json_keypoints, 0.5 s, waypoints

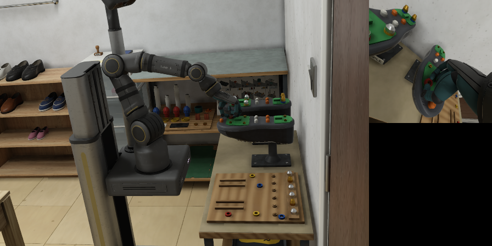R 372 55 174, 2 -1 -100, 98 -17 3, 7, tips 15 25 90, 15 51 92, 5 37 55. Base. Camera 515 -1448 790, -20 90 -38, 98 17 -11
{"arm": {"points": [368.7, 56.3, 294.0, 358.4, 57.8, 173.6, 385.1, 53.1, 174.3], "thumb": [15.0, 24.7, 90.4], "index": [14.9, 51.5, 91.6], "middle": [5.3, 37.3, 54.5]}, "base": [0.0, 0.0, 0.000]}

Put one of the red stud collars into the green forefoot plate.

{"arm": {"points": [368.6, 56.2, 291.9, 358.9, 57.6, 171.6, 384.2, 53.2, 172.2], "thumb": [15.0, 24.8, 90.3], "index": [14.9, 51.6, 91.6], "middle": [5.3, 36.9, 54.8]}, "base": [0.1, 0.1, 0.000]}
